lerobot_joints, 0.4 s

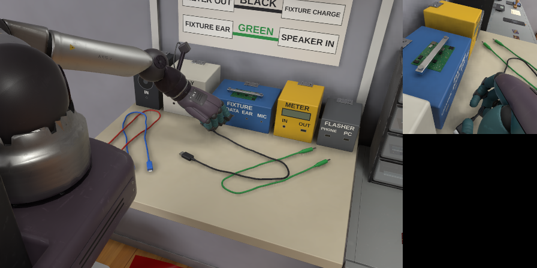R joints -49 97 -70 90 64 33 88, 615 -92 27, 44 -7 -89, -17 -98 -1, 9, tips 18 30 106, 18 65 108, 6 43 74, -10 40 66, -22 40 59. Torso joints 814. Base. Camera -256 -306 579, 80 23 -55, 28 -96 1
{"j1.pos": -48.7, "j2.pos": 96.7, "j3.pos": -69.6, "j4.pos": 89.8, "j5.pos": 64.2, "j6.pos": 33.0, "j7.pos": 87.6, "grip.pos": 10, "thumb_x.pos": 17.6, "thumb_y.pos": 29.8, "thumb_z.pos": 106.4, "index_x.pos": 17.6, "index_y.pos": 64.9, "index_z.pos": 107.8, "middle_x.pos": 6.5, "middle_y.pos": 43.2, "middle_z.pos": 73.8, "ring_x.pos": -9.6, "ring_y.pos": 40.4, "ring_z.pos": 65.7, "little_x.pos": -21.8, "little_y.pos": 39.7, "little_z.pos": 58.8, "t1.pos": 814.0, "forward.pos": 0.0, "left.pos": 0.0, "turn_left.pos": 0.0}

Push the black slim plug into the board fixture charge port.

{"j1.pos": -49.4, "j2.pos": 96.2, "j3.pos": -68.4, "j4.pos": 91.5, "j5.pos": 65.2, "j6.pos": 30.3, "j7.pos": 86.2, "grip.pos": 10, "thumb_x.pos": 17.2, "thumb_y.pos": 29.3, "thumb_z.pos": 106.3, "index_x.pos": 17.6, "index_y.pos": 64.7, "index_z.pos": 107.7, "middle_x.pos": 6.5, "middle_y.pos": 43.6, "middle_z.pos": 73.3, "ring_x.pos": -9.7, "ring_y.pos": 40.4, "ring_z.pos": 65.7, "little_x.pos": -21.3, "little_y.pos": 39.2, "little_z.pos": 59.3, "t1.pos": 814.4, "forward.pos": 0.0, "left.pos": 0.0, "turn_left.pos": 0.0}
